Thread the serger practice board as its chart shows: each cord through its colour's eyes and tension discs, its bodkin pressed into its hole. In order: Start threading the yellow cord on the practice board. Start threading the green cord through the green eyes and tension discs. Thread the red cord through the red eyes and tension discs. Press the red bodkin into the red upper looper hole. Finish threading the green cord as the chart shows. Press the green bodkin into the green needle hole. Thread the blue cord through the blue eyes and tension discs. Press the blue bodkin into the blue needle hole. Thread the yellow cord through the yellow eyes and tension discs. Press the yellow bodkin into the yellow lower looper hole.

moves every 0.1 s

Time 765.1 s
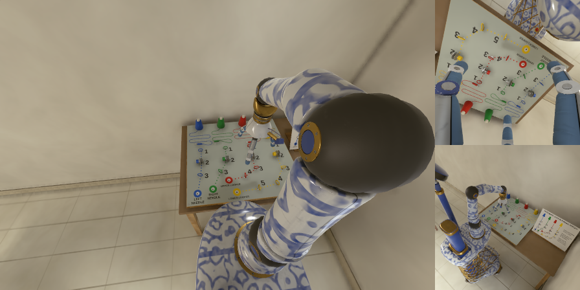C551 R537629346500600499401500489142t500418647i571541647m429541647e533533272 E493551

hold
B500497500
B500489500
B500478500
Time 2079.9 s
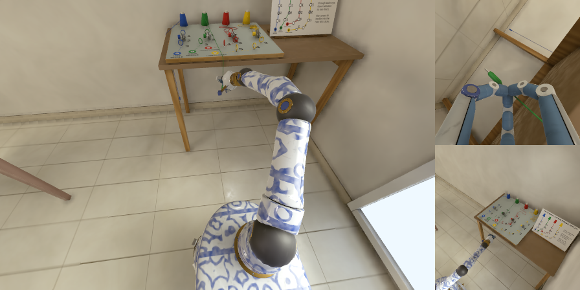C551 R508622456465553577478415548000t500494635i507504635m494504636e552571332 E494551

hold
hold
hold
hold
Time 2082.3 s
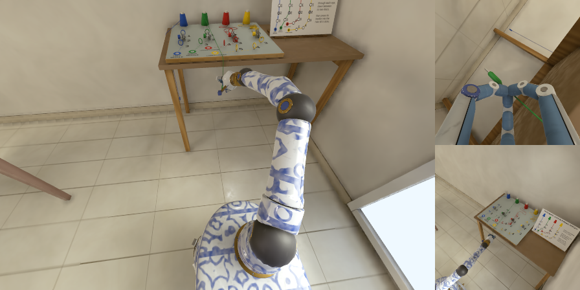C551 R508622456465553577478415548000t500494635i507504635m494504636e552571332 E494551

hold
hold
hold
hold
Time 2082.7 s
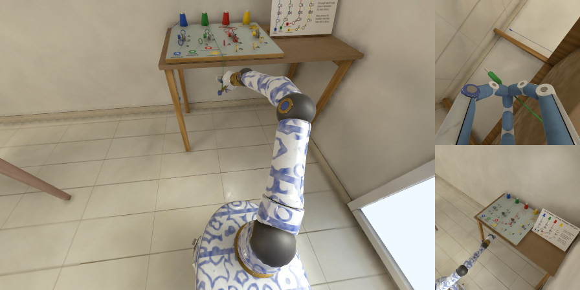C551 R508622456465553577478415548000t500494635i507504635m494504636e552571332 E494551

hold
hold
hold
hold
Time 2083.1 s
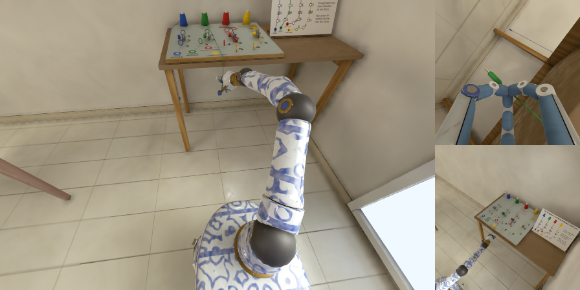C551 R508622456465553577478415548000t500494635i507504635m494504636e552571332 E494551

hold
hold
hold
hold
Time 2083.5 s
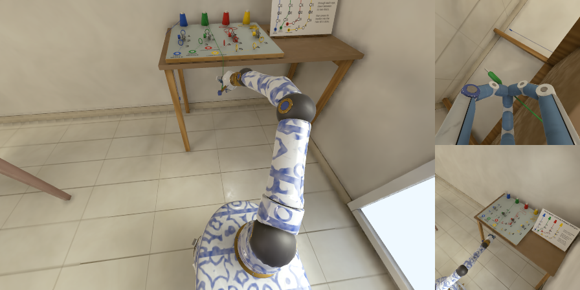C551 R508622456465553577478415548000t500494635i507504635m494504636e552571332 E494551

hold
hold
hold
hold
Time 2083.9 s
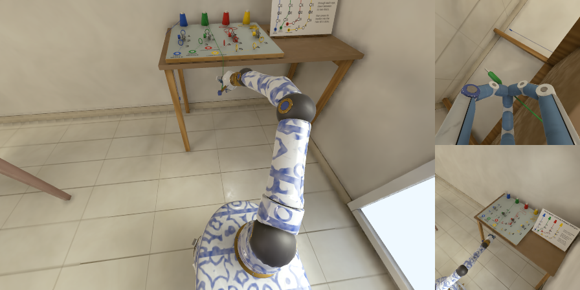C551 R508622456465553577478415548000t500494635i507504635m494504636e552571332 E494551

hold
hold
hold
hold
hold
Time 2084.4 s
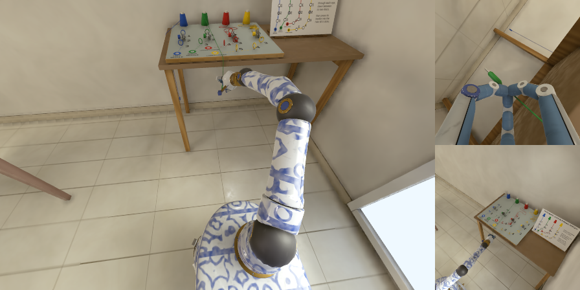C551 R508622456465553577478415548000t500494635i507504635m494504636e552571332 E494551

R501498497
R501497494499501499500
R500495492497502499500
R500494491496502499500
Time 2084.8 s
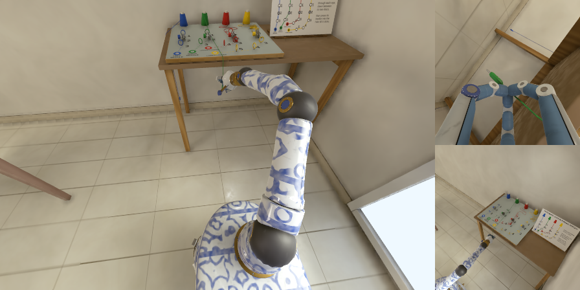C551 R508621454466555576478416550000t500494635i507504635m494504636e551569330 E494551

R501492491495503499500
R500491490493504498500
R499491490492505498500e488489494
R500491491492505498500
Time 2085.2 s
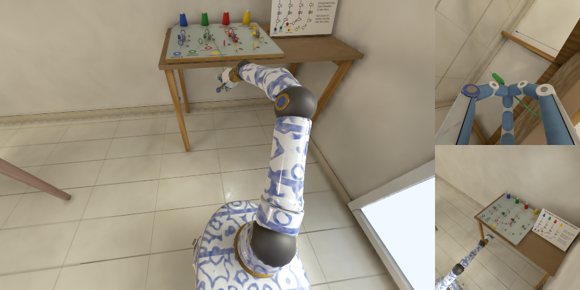C551 R509617450472562573480422559000t500494635i507504635m494504636e547563327 E494551

R500491492493505498500
R500490492493505497500
R499491492493506497500
R499490493493506498500
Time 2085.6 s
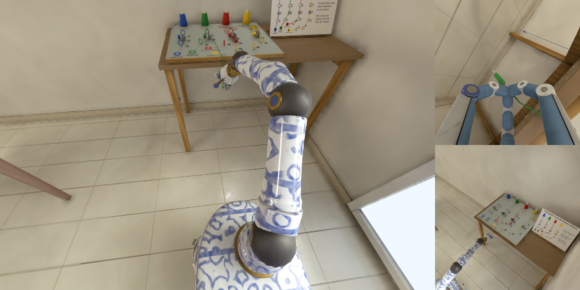C551 R509614446480571568482429568000t500494635i507504635m494504636e541560325 E494551

R499491493493506498500
R500492494493505497500
R500493495494505497500
R500494496496504498500
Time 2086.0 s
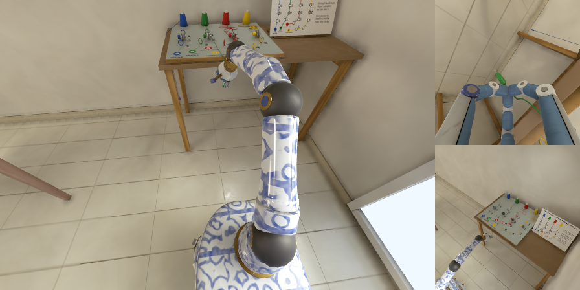C551 R509610443488577562486437576000t500494635i507504635m494504636e536560325 E494551

R500497497498502499500
R500499499499501499500
hold
hold
